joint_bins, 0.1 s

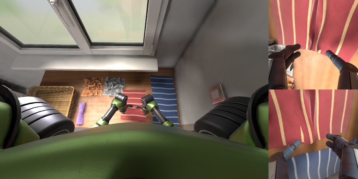R joints -32 -20 97 12 -96 31, 280 -98 60, 30 0 -95, 95 -1 30, 69, tips 0 -44 146, 12 43 146, -12 42 146. L joints -31 -18 95 12 -99 30, 285 95 59, 27 0 -96, -96 0 -27, 69, tips 0 44 146, 12 -42 147, -12 -42 147. Torso joints 780. Base. Head 0 69. Camera 87 0 1010, 36 0 -93, 0 -100 0

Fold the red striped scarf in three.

132 134 120 131 122 125 141 128 128 128 128 128 128 128 128 128 131 133 121 130 124 125 141 128 128 128 128 128 128 128 128 128 128 128 128 128 128 128
